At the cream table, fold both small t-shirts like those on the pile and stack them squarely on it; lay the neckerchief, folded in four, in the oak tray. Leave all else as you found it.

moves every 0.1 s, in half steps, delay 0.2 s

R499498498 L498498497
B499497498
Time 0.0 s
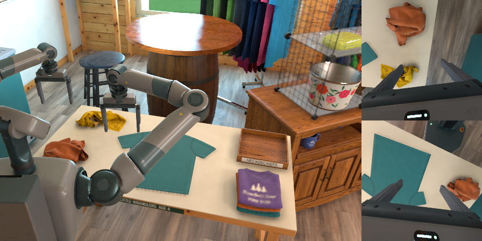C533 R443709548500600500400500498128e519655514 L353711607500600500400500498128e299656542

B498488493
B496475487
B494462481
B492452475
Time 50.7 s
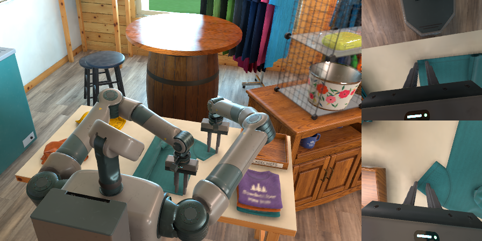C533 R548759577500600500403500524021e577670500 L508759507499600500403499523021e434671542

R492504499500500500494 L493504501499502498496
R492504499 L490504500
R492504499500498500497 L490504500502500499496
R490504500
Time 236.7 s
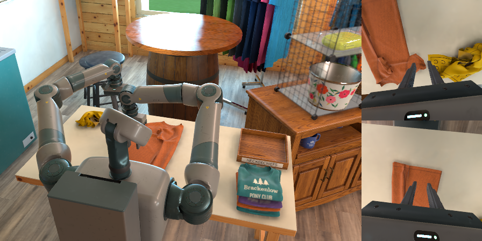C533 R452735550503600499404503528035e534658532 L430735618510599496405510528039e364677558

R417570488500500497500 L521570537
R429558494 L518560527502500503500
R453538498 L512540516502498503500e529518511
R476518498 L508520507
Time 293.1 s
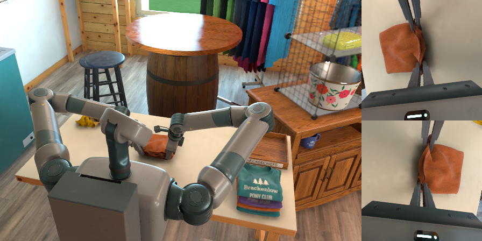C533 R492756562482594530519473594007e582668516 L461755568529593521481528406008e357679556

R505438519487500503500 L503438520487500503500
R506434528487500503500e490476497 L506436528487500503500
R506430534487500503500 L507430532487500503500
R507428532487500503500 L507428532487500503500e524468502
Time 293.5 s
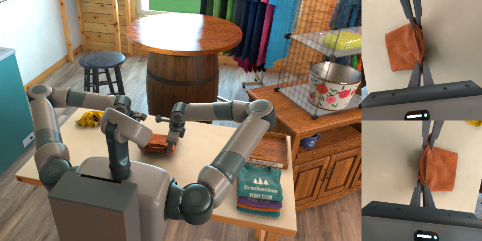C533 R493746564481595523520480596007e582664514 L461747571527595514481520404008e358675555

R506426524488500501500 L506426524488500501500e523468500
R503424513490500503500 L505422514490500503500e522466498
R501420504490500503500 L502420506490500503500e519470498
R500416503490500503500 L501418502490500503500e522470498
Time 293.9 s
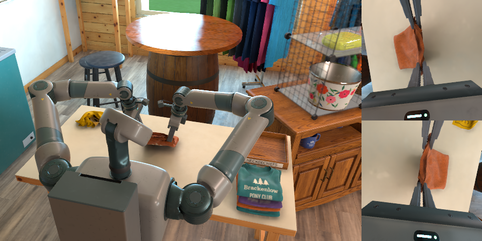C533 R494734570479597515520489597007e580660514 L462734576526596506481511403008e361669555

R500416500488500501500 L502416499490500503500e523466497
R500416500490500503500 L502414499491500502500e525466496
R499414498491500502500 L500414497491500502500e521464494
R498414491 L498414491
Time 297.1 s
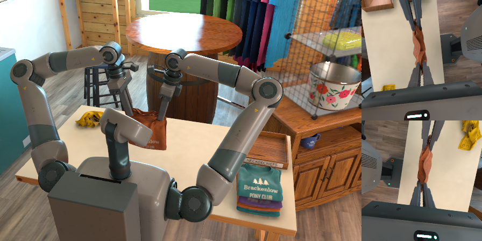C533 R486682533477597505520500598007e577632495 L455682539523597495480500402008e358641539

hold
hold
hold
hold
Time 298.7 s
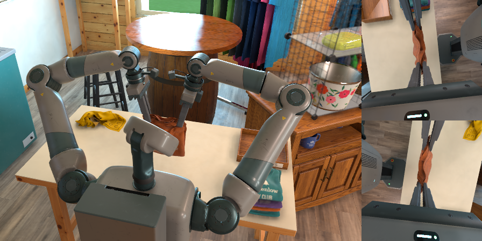C533 R508682521477597505520500598007e600632483 L477682527523597495480500402008e381640527

B481432500
B481430500
B480430500
B480431500
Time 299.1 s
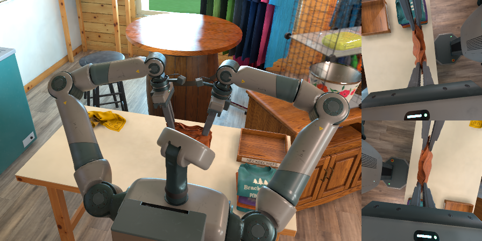C533 R533682507477597505520500598007e624632469 L502682514523597495480500402008e405641513

B481433500
B482436500
B483440500
B484445500
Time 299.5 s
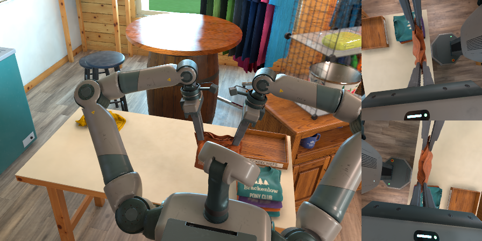C533 R560682493477597505520500598007e651632455 L529682499523597495480500402008e432641499

B486451500
B488458500
B490465500
B493473500
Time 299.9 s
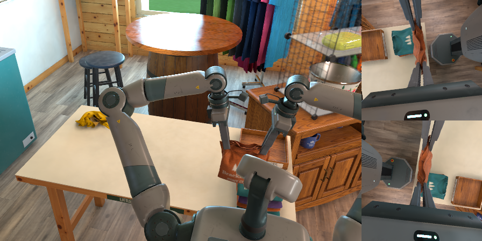C533 R582682481477597505520500598007e673632443 L551682487523597495480500402008e453641487

B495482500
B497490500
hold
hold
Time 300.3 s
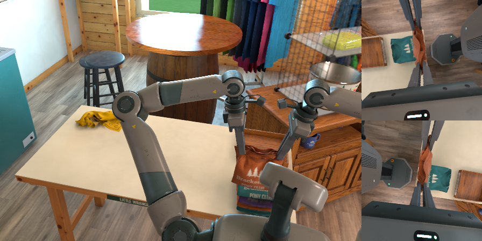C533 R593682475477597505520500598007e684632438 L562682481523597495480500402008e464641481

hold
hold
L502498496
hold
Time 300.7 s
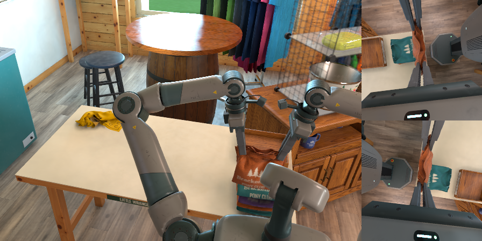C533 R593682475477597505520500598007e684632437 L562682481523597495480500402008e465641481

hold
hold
hold
R510504497 L511504494
R521510494500498500500 L521510491500498500500
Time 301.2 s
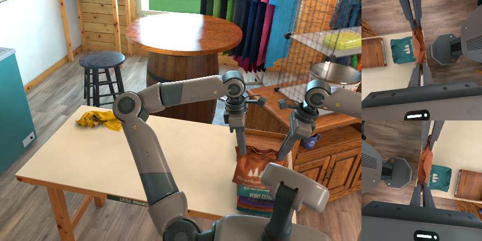C533 R593682475477597505520500598007e684632437 L562682481523597495480500402008e465641481

R535520493500496500500 L533520487500496500500
R542528493501494502500 L539528488500494500500
R536532495500494503500 L533534490500494500500
R525536496498494501500 L524536492
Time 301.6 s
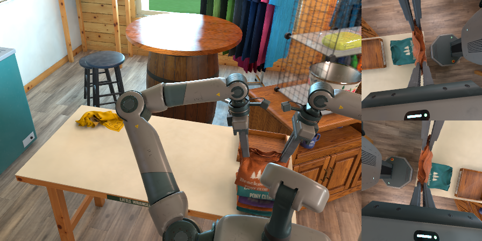C533 R597685475477597505519500598007e687634436 L566685480523597495482500402008e467640482

R512538499 L511538494499496498500
R502540499497498500500 L503538498499498498500
R499538498 L498538501497498500500
R500534500496500501500e503516510 L500534503496500501500e499516511
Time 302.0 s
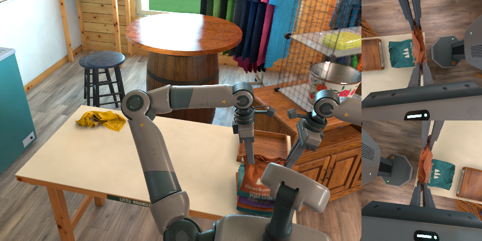C533 R601691474476597503516500599007e693639436 L570692479523597496484500401008e471641484

R503526508493500501500 L501526507493500501500
R504520515491500502500 L504518515490500500500
R502514526488500501500 L504514525488500501500
R504512535487500503500 L506512534487500503500
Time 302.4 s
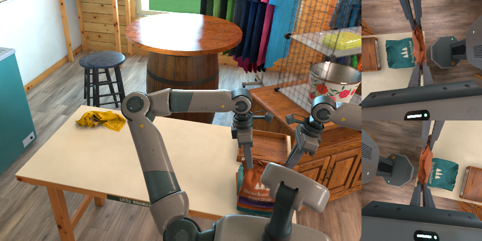C533 R601697475476597500516504599007e693642438 L570697480523597493485497401008e470644486

R506510541487500503500 L505510539487500503500
R506510541487500503500 L506510541487500503500
R507512538487500503500 L506512541487500503500
R505514536487500503500 L507514538487498503500
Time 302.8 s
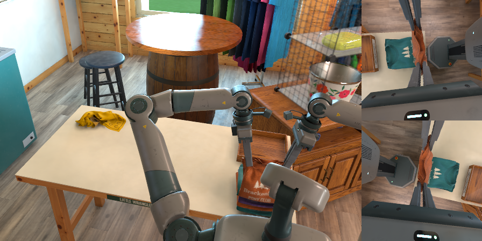C533 R602700482474596493516512598007e692646443 L571700486522596485485488402008e472648489

R505516536487500503500 L505516536487498503500
R505518536487500503500 L505518536488500501500
R505520536487500500500e479522532 L505520536487500500500
R505520536487500500500e476520531 L505520536486500501500
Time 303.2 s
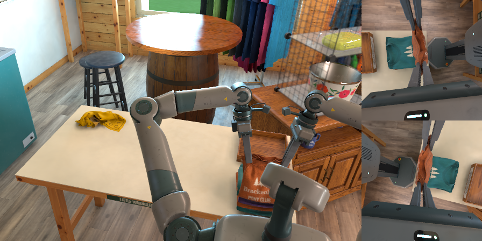C533 R603703489473595484515520597007e690650448 L572702494520595477485480403008e475653493

R505522536487500500500 L504522535487500503500
R507522535487500503500 L506522534487500503500
R506524534487500503500 L507524532487500503500
R506524531487500503500 L507524532487500503500e526524518
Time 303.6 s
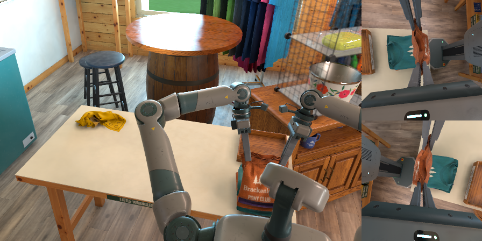C533 R604706495472593477515528595007e686654453 L573706500520593469485472405008e479658497

R505526529488500501500 L506526531488500501500
R503528530488500501500 L505528529488500501500
R505530529488500501500 L505530529488498501500
R505530529488500501500 L504530528488498501500
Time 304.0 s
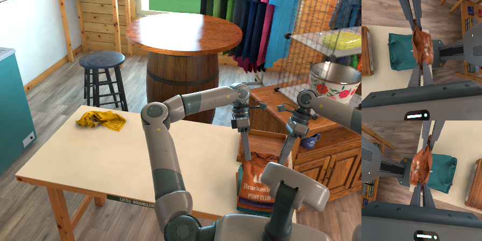C533 R605711501471591469514536592007e682659459 L574711506519590462485464408008e483662500

R504526522490500503500 L503526523490500503500
R502518516493500501500 L502520516
R501510507496500501500 L503510508496500501500
hold
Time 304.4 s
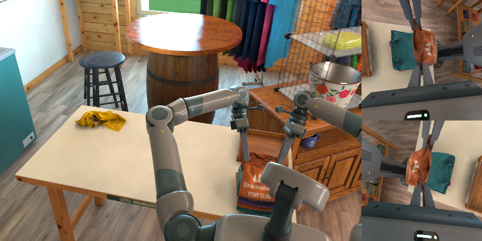C533 R606716507469588463514543589007e679664463 L575716511518588455486457411008e487667502

hold
hold
L499498498
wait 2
L498498501
hold
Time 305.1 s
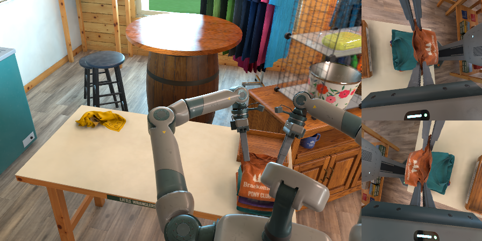C533 R606717507469587462514544589007e677666465 L575717512518587454486456411008e488668503

hold
hold
R501502502497500500500 L500502500498500501500
R501508504 L502508503497500502500
R503516510493500501500 L503516508494500502500
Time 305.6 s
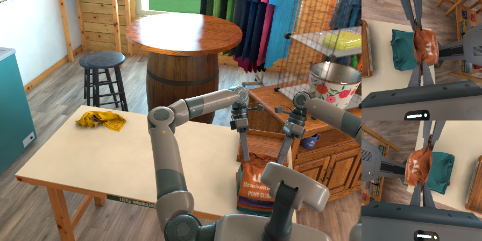C533 R606717507469587462514544589007e677666465 L575717513518587454486456411008e488668503

R503522513493500501500 L504520512493500501500
R504524515491500502500 L503522513491500502500
R504524515491500502500 L503524513491500502500
R504524515493500501500 L503526513491500502500
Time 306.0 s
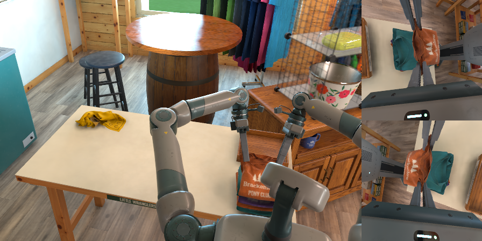C533 R607720509469586459514547587007e675668467 L575720514517586452486454412008e490670504

R504526515493500501500 L503526513493500501500
R501526514493500501500 L504526515493500501500
R503526513493500501500 L503526513494500502500
R503526513493500501500 L503526513494500502500
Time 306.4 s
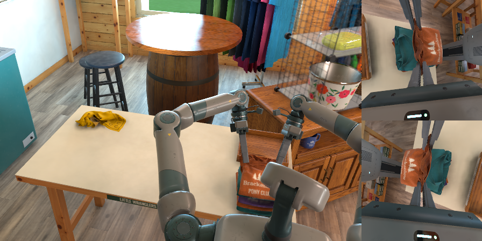C533 R607724512469584455513551585007e672672470 L576724517516584447487449415008e494675506

R503526513494500502500 L501526514494500502500
R503528513 L501526514
R503528513 L501526514
R504522512502500499500 L501524512
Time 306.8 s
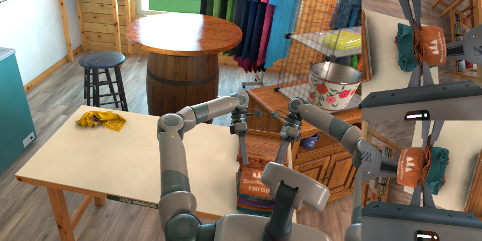C533 R608729515468581451513555583007e669677472 L576729520515581444487446417008e497679507

R502516509 L502518509503500500500
R501510504
L501502502
hold
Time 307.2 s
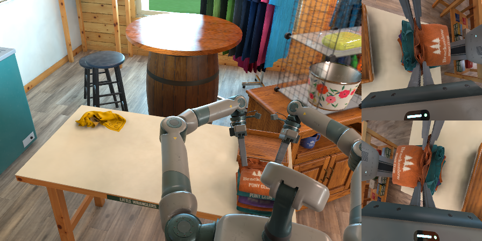C533 R608734518468581451513555583007e667680474 L576734523515581443487445418008e499681508

hold
hold
R501498502507500499505e499492498 L500498503506500498504e500494500
R502498506514500499513 L501500507512500496512e493490498
R503498513525500496500 L501498514522500496500
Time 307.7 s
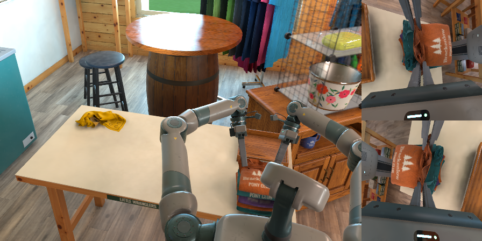C533 R608734518468581451513555583007e667680474 L576734523515582444487446417008e499681508

R502498519532500495506 L503498518531500494506
R504498525536500495500 L504498525536500495500
R505498529536500495503 L505498529538500493503
R506496534536500495500 L506498534536500495500
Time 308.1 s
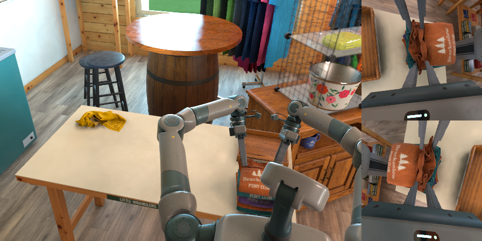C533 R608735521470587462514544589026e670676471 L577735526517587453486455412026e496678507

R507496538534500494500 L507496538534500494500
R506494541530500497500 L506494541529498495500
R507490542526500498500 L506490544525498496500
R508484539520500497500 L505486539520500497500
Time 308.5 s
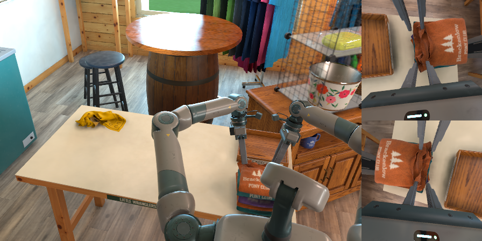C533 R609735527473594481515523596029e675672468 L578735531520594474484476404029e491674505

R507478532515500496506 L503478533515500496506
R505464516509500498500 L499462518509500498500
R504448502504500499506 L495448504504500499506e505472494
R504434489 L495434491e505464491
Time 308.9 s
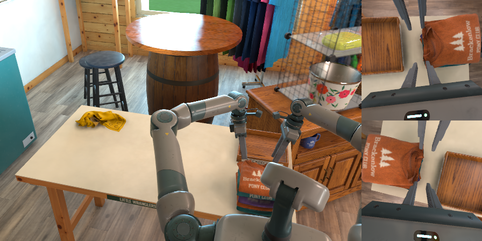C533 R611732534475597494515510598035e675670467 L579733539522596486484489402035e490672505

R502430480501500502505 L495430481500500500505
R500434467502500503500e511464479 L494434469502500499500
R496442452504500502506 L490440455502500496506
R493448432504502502500 L486446433504500495500
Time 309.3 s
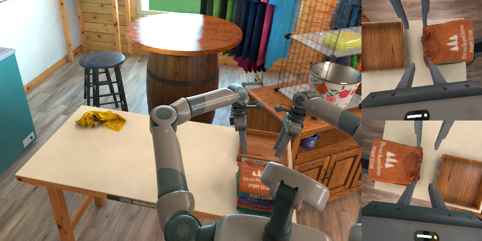C533 R611723534475597496515508598046e675665465 L578723539523597488485491402046e490666503

R489450417505502504503 L485450418504500495503
R489460417 L485460418
R492470431502500503500 L489472433500500497500e467480483
R494486456 L493484458e481488489
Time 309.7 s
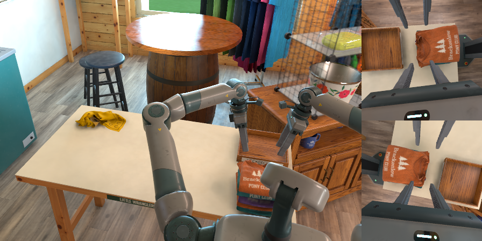C533 R610713523473596499516506599055e682658458 L576713529525596490485494401055e483661499

hold
R498498494 L499498493
L500498497500500500500
hold
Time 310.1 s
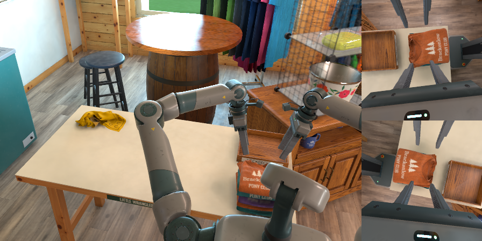C533 R609710514472596500516504599055e687655454 L574709520527596490485495401055e478658496

hold
hold
hold
hold
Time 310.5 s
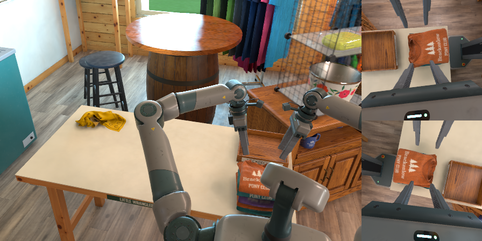C533 R609709514472596500516505599055e687655454 L574709520527596490485494401055e478658496

R500498500
hold
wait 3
B500503500
B501508500
